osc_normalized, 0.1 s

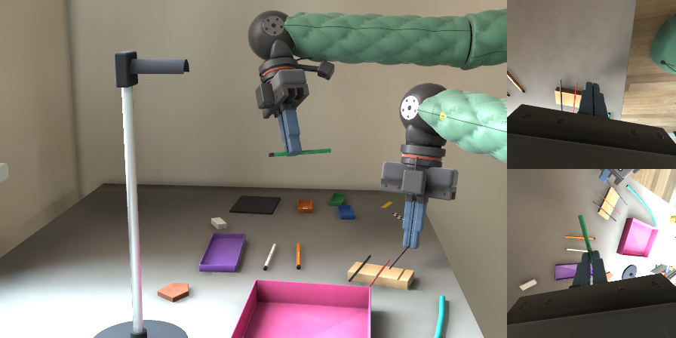R 969 -212 179, -23 41 -88, -43 77 47, 6. L 769 -151 45, 8 19 -98, -95 30 -2, 0. Camera 840 884 394, 17 -96 -22, -98 -18 0

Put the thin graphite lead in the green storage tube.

[0.000, 0.001, 0.000, 0.000, 0.000, 0.000, 0.99, 0.011, -0.089, 0.077, -0.041, -0.083, -0.125, 1.00]
